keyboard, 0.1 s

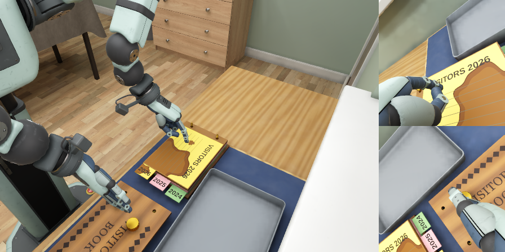R -120 432 335, 68 34 65, 7 85 -52, 25, tips 46 87 62, 22 121 81, 4 129 86, -15 122 82. L -56 505 504, -5 100 -8, -99 -5 10, 0, tips 27 -66 80, 25 -93 102, 4 -34 54, -8 -31 49. Base. Camera 595, 0 68 73, 100 -1 0

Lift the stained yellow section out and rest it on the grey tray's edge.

R> d14 f1 w20 x1 L> d13 w18
